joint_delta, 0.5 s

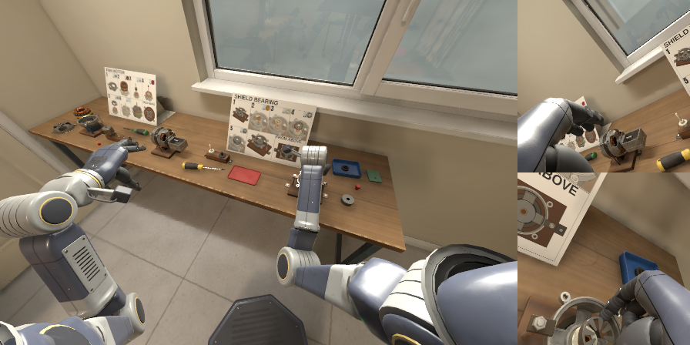R joints -27 34 40 93 -39 -84 23, 545 -289 93, 0 0 -100, 71 -70 0, 23, tips 15 21 125, 15 72 125, 6 45 63, -10 42 56, -22 42 51. L joints 46 27 -21 127 34 -82 -7, 497 282 285, 54 -5 -84, -83 8 -55, 96, tips 15 12 123, 21 -106 124, 4 -106 125, -13 -107 122, -28 -104 102. Torso joints 581. Base. Camera 111 -10 641, 66 -9 -74, -14 -99 0

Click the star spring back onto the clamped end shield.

R497480505488510523517485t501512498i501488498m500499501r500500500l501500501 B500500500
